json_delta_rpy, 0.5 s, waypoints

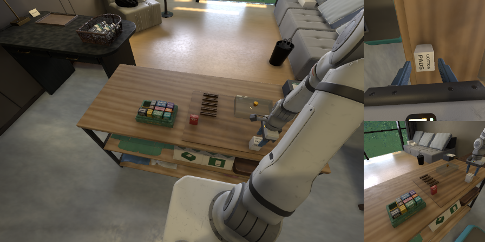R 424 -147 97, 0 0 -100, 100 -1 0, 56. Base. Camera -5 163 770, 56 11 -82, 19 -98 0

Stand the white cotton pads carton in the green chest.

{"arm": {"position": {"x": 0.8, "y": -0.1, "z": -19.0}, "rotation": {"roll": -0.1, "pitch": 0.0, "yaw": 0.0}}, "base": {"forward": -0.1, "left": 0.0, "turn_left": 0.0}}
